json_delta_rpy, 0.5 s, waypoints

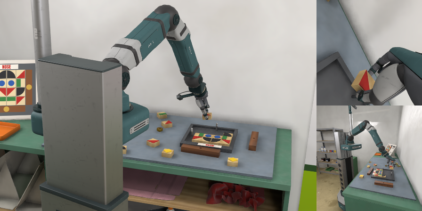R 718 -49 96, 14 -33 -93, 93 36 1, 22, tips 15 21 124, 15 71 125, 7 45 63. Base. Camera -1081 -833 821, 82 47 -33, 51 -86 2

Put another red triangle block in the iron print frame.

{"arm": {"position": {"x": -33.5, "y": -72.8, "z": -14.7}, "rotation": {"roll": -0.4, "pitch": 0.1, "yaw": -6.5}, "grip": 0.07, "thumb": {"thumb_x": 0.4, "thumb_y": 9.8, "thumb_z": -1.8}, "index": {"index_x": 1.6, "index_y": -9.2, "index_z": -1.9}, "middle": {"middle_x": 0.0, "middle_y": -0.2, "middle_z": 0.6}}, "base": {"forward": 0.1, "left": 0.0, "turn_left": 0.0}}
